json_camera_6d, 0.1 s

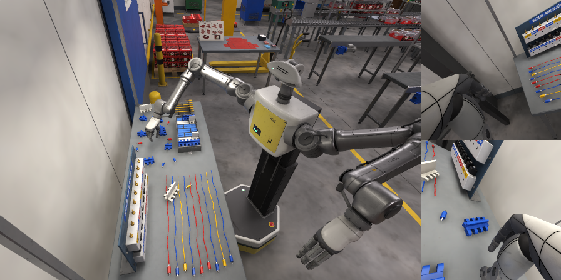R -387 -12 1418, -6 76 65, -57 51 -64, 17, tips 15 27 134, 16 74 135, 7 47 80, -11 43 71. L 329 334 642, -6 73 68, 86 -31 41, 104, tips 9 10 133, 25 -112 135, 6 -113 135, -11 -113 131. Base. Camera 1066, 5 -73 -68
{"right": {"position": [-0.387, -0.012, 1.418], "rotation": [0.817, 0.413, -0.402, -0.573, 0.508, -0.643], "gripper": 0.017, "thumb": [0.015, 0.027, 0.134], "index": [0.016, 0.074, 0.135], "middle": [0.007, 0.047, 0.080], "ring": [-0.011, 0.043, 0.071]}, "left": {"position": [0.329, 0.334, 0.642], "rotation": [-0.511, -0.604, 0.612, 0.858, -0.312, 0.409], "gripper": 0.104, "thumb": [0.009, 0.010, 0.133], "index": [0.025, -0.112, 0.135], "middle": [0.006, -0.113, 0.135], "ring": [-0.011, -0.113, 0.131]}, "base": [0.000, 0.000, 0.000]}

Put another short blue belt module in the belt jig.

{"right": {"position": [-0.423, -0.033, 1.448], "rotation": [0.717, 0.499, -0.487, -0.694, 0.440, -0.570], "gripper": 0.018, "thumb": [0.014, 0.027, 0.134], "index": [0.017, 0.074, 0.135], "middle": [0.007, 0.047, 0.080], "ring": [-0.011, 0.043, 0.071]}, "left": {"position": [0.329, 0.334, 0.642], "rotation": [-0.511, -0.604, 0.612, 0.858, -0.312, 0.408], "gripper": 0.104, "thumb": [0.009, 0.010, 0.133], "index": [0.025, -0.112, 0.135], "middle": [0.006, -0.113, 0.135], "ring": [-0.011, -0.113, 0.131]}, "base": [0.000, 0.000, 0.000]}
